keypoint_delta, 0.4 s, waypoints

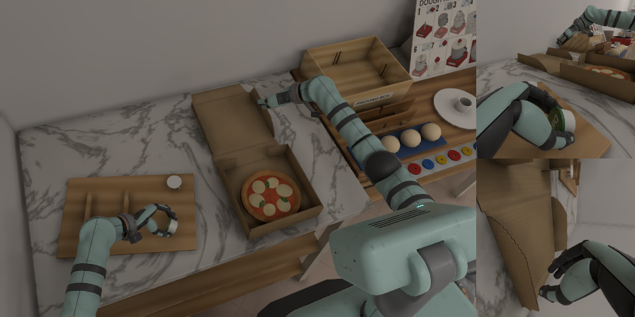R 174 924 846, -26 74 62, -92 0 -38, 21, tips 12 22 105, 18 56 105, 4 57 105. L -96 957 421, 71 69 -10, -16 2 -99, 32, tips 12 -16 104, 18 -59 105, 3 -60 105. Base. Camera 1009, 7 83 56, 100 -9 0

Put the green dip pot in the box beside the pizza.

R500500500t500500500i500501501m500500500 L537445498431551525433549495t501491499i500506499m500503499
